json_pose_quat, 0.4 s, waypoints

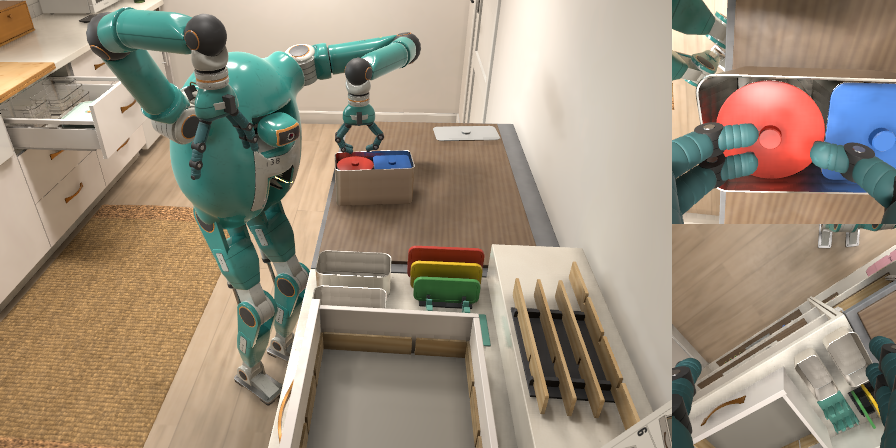R 385 -420 1238, 0 0 -100, 0 100 0, 126, tips 0 -75 146, 12 74 147, -12 74 147. L 332 126 1012, 1 0 -100, 80 59 1, 36, tips 0 27 129, 12 -26 131, -12 -26 131. Base. Camera 1164 -1080 1731, -51 66 -55, 80 60 -3
{"right": {"position": [0.385, -0.420, 1.238], "rotation": [0.001, 0.000, 1.000, 0.001], "gripper": 0.126, "thumb": [0.000, -0.075, 0.146], "index": [0.012, 0.074, 0.147], "middle": [-0.012, 0.074, 0.147]}, "left": {"position": [0.332, 0.126, 1.012], "rotation": [0.004, 0.450, 0.893, 0.002], "gripper": 0.036, "thumb": [0.000, 0.027, 0.129], "index": [0.012, -0.026, 0.131], "middle": [-0.012, -0.026, 0.131]}, "base": [0.000, 0.000, 0.000]}

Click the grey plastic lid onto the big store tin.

{"right": {"position": [0.385, -0.420, 1.239]}, "left": {"position": [0.355, 0.280, 1.004], "rotation": [0.002, 0.543, 0.840, -0.002], "thumb": [0.000, 0.027, 0.130], "middle": [-0.012, -0.026, 0.130]}}
